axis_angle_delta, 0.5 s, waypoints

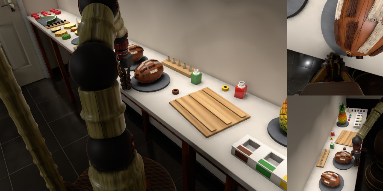R 604 211 871, 0 1 -100, -28 -96 0, 11. Base. Camera -354 -273 1510, 77 32 -55, 32 -94 -11

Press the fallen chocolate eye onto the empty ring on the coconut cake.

position: 0.0 0.0 1.0; rotation: -0.48 -0.88 0.02 0.8; gripper: 0.7
